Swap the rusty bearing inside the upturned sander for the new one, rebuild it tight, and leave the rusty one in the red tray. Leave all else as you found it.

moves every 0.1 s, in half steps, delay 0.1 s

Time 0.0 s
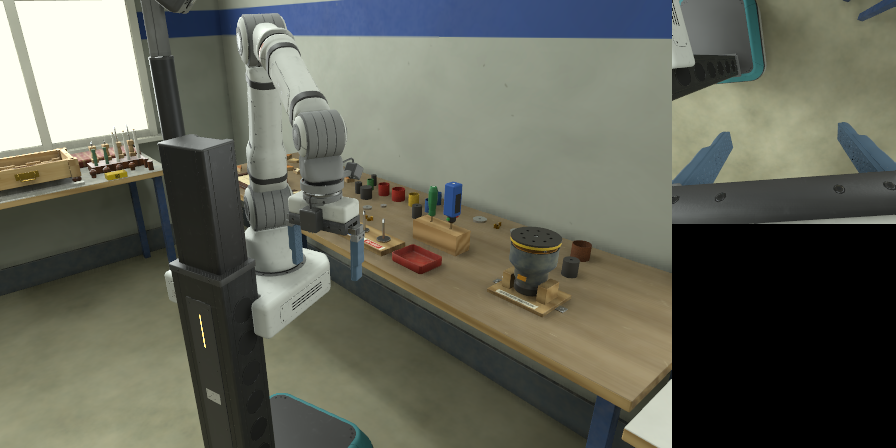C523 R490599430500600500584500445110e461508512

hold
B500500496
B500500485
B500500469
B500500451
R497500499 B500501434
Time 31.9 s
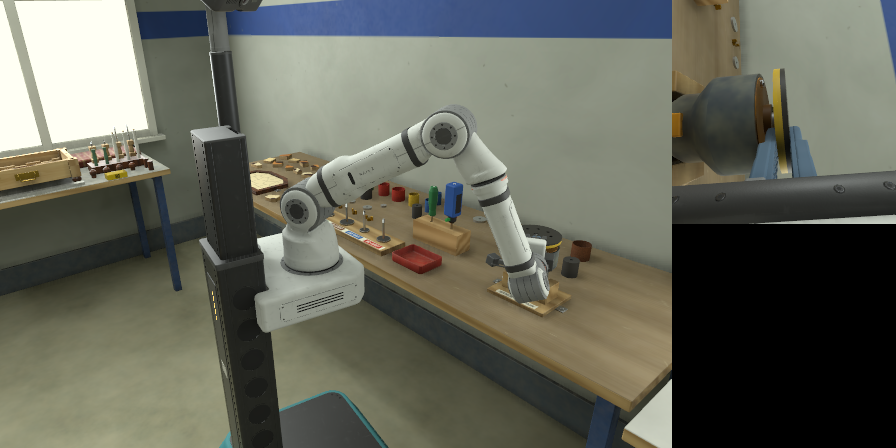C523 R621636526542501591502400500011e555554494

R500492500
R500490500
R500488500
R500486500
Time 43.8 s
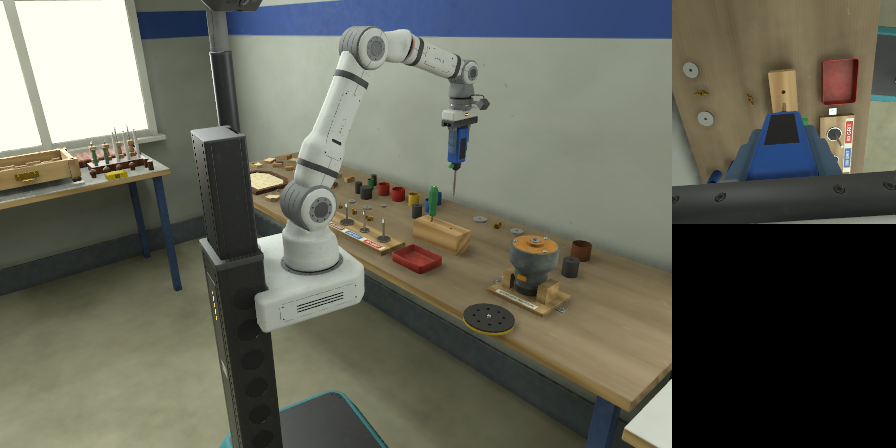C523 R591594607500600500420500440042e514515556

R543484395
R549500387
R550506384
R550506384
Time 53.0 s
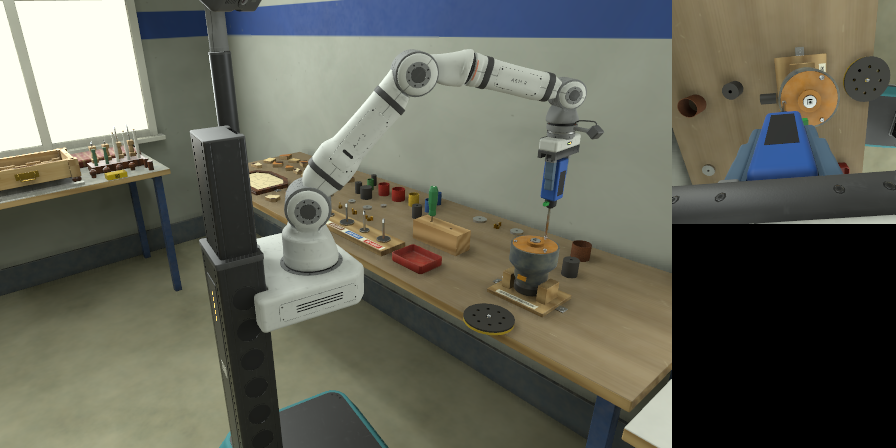C523 R635605540501600499420501440042e543529536

R502518499
hold
R502518499
hold
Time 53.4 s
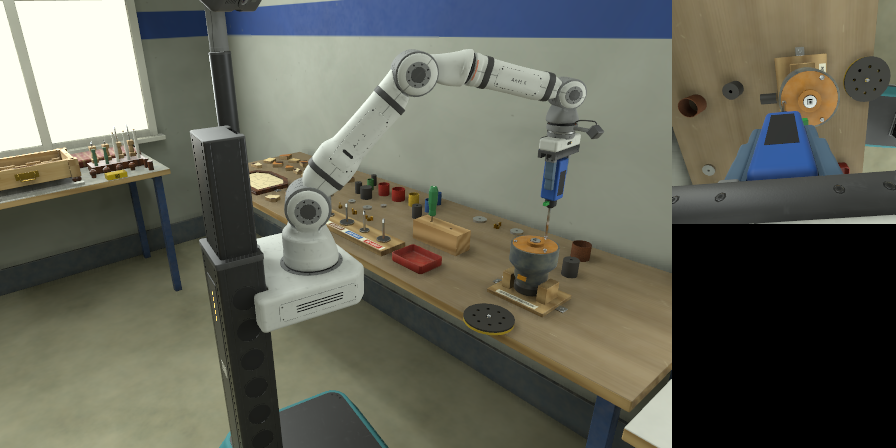C523 R635605540501600499420501440042e543529536

hold
R502516499
R502514499
hold
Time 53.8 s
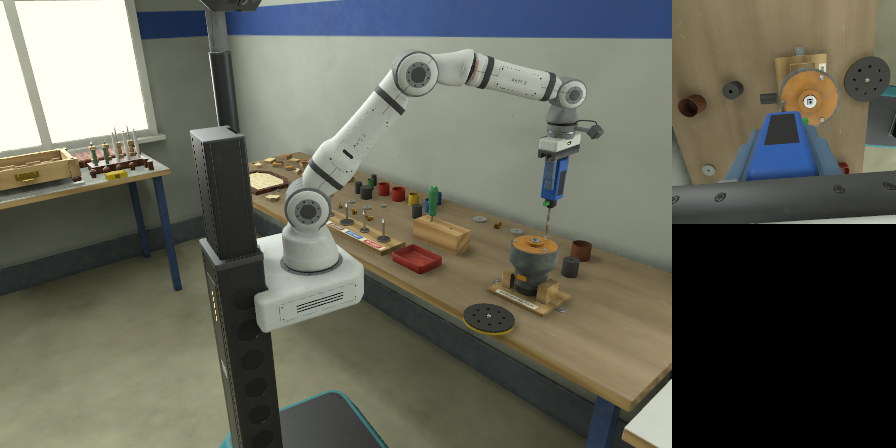C523 R635605540501600499420500440042e543529536

hold
R500496500
R497478499
R487464498
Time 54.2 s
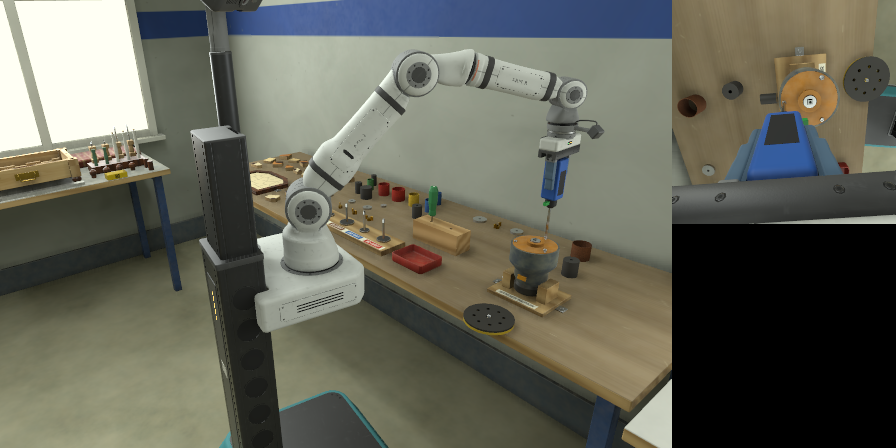C523 R635604540501600499420500440042e542529536

R468462494
R440478492
R418492489
R416500490
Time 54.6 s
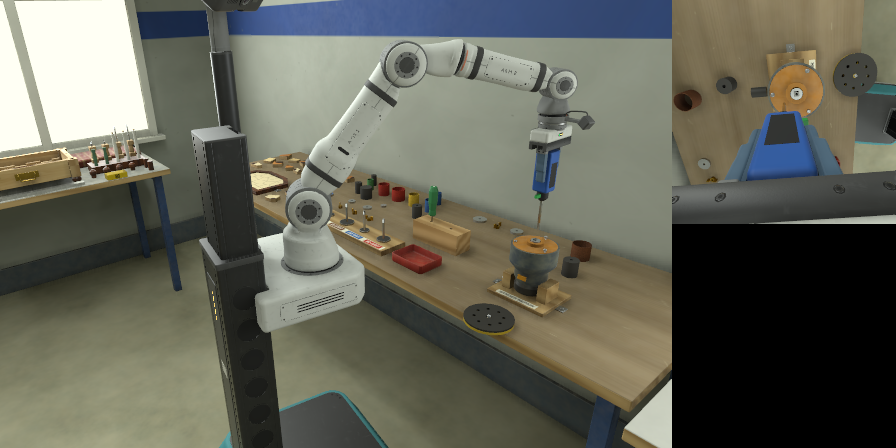C523 R624599539501600499420500440042e531521535

R433506490
R464522494
R489534498
R498536501
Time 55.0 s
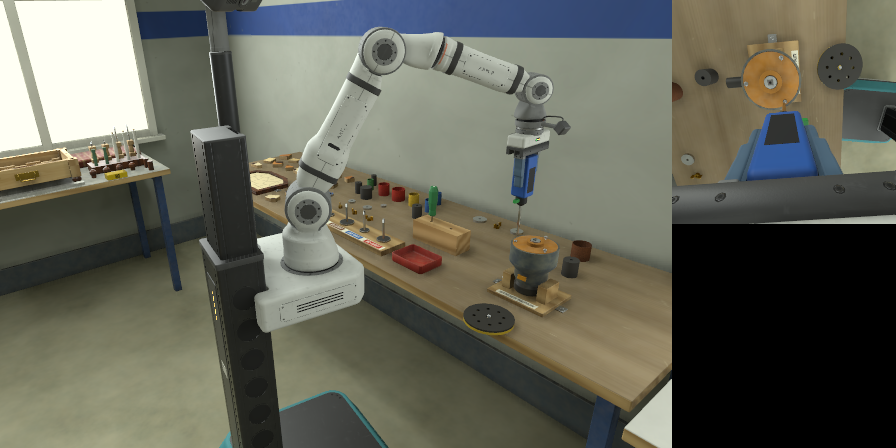C523 R614603538501600499420500440042e525517534

R500528500
R500514500
R502514499
hold
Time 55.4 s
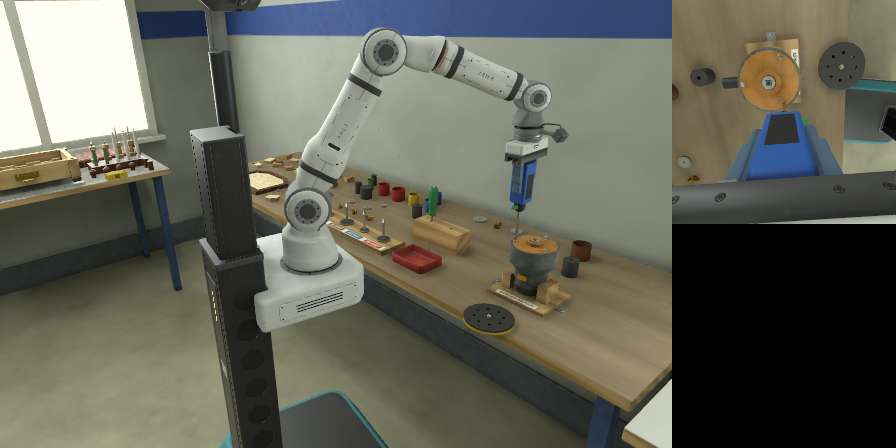C523 R614605538501600499420501440042e525517534

hold
hold
hold
R502516499
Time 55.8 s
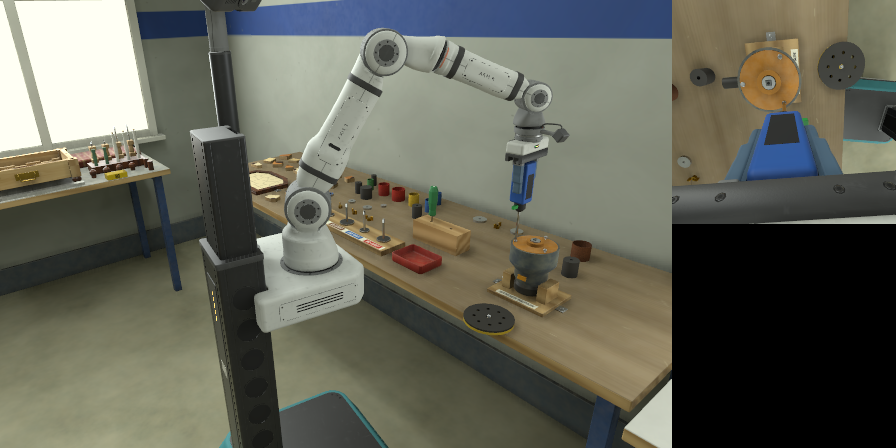C523 R614605538501600499420500440042e525517534

hold
R502518499498500501500
hold
R502518499
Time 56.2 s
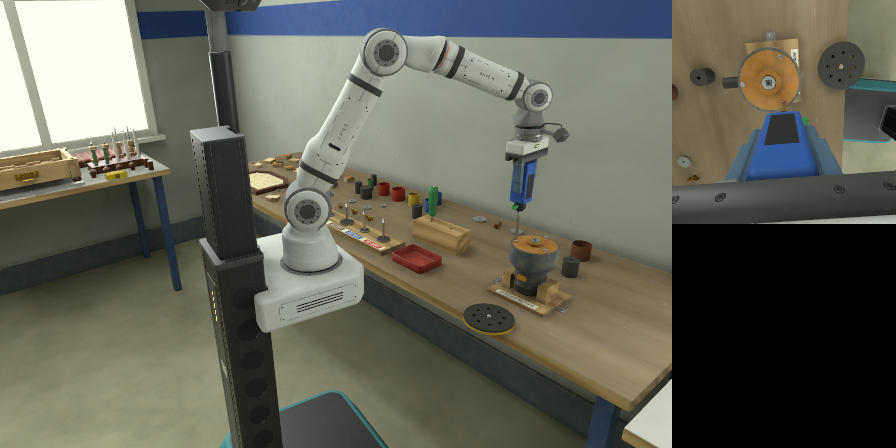C523 R614605538501600499420500440042e525517534

hold
hold
R502518499
hold
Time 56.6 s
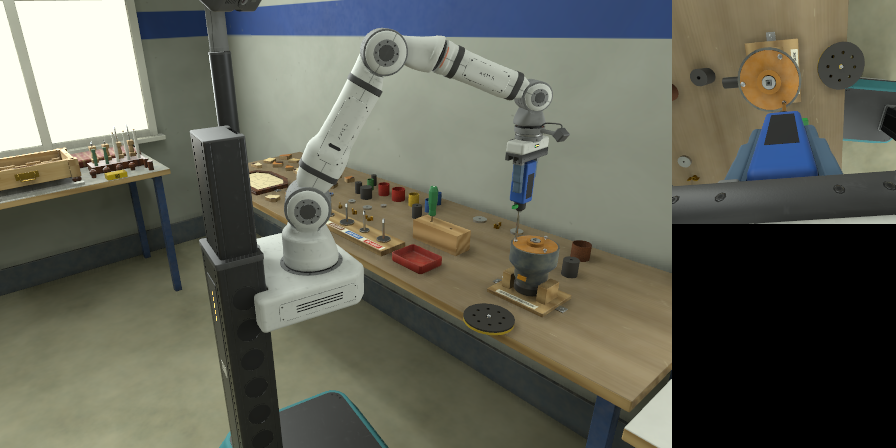C523 R614605538501600499420500440042e525517534

hold
hold
hold
R502518499
